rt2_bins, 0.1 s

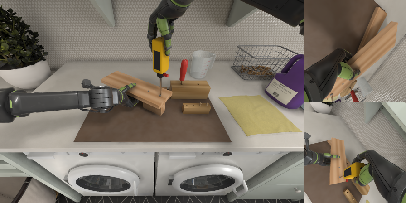R 520 -18 294, 2 2 -100, 91 41 3, 32, tips -3 21 122, 24 64 124, 9 72 125, -11 44 56, -22 42 51. L 596 87 93, 86 -50 2, -12 -17 98, 12, tips 15 -32 125, 21 -60 125, 4 -58 124, -12 -55 120, -27 -56 109. Base. Head 0 41. Camera 109 1 438, 75 0 -66, 0 -100 0

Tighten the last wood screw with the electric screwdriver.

0 128 128 129 128 128 128 209 128 128 128 128 128 128 128 128 128 128 128 128 128 128 128 128 128 128 128 128 128 255 128 128 128 128 128 128 128 128 128 128 128 128 128 128 128 128 128 128 128 128
